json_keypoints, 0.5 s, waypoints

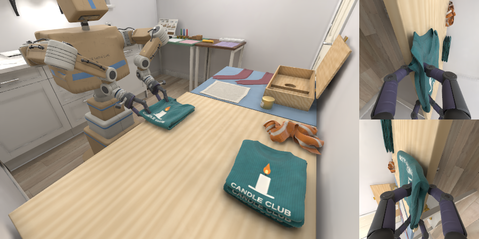R 521 -77 19, 86 19 -47, -46 -9 -88, 3, tips 0 -12 144, 0 7 143. L 520 75 19, 87 -18 -46, 45 -10 89, 3, tips 0 10 143, 0 -10 144. Base. Camera 1059 -558 468, -48 67 -57, 82 57 -1
{"right": {"points": [417.3, -98.8, 75.4, 526.1, -75.5, 29.2, 515.7, -77.7, 9.2], "thumb": [0.0, -12.4, 143.8], "index": [0.0, 6.9, 142.7]}, "left": {"points": [415.7, 97.2, 74.7, 524.8, 74.1, 29.0, 514.5, 76.4, 8.9], "thumb": [0.0, 9.6, 143.2], "index": [0.0, -9.6, 143.5]}, "base": [0.0, 0.0, 0.000]}

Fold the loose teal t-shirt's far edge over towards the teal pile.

{"right": {"points": [419.7, -98.0, 89.3, 527.1, -75.0, 40.1, 517.7, -77.0, 22.6], "thumb": [0.0, 9.7, 131.8], "index": [0.0, -21.8, 125.4]}, "left": {"points": [418.1, 96.9, 89.1, 525.4, 73.9, 39.6, 515.9, 76.0, 22.1], "thumb": [0.0, -10.4, 132.1], "index": [0.0, 20.5, 125.1]}, "base": [-0.1, 0.0, 0.000]}
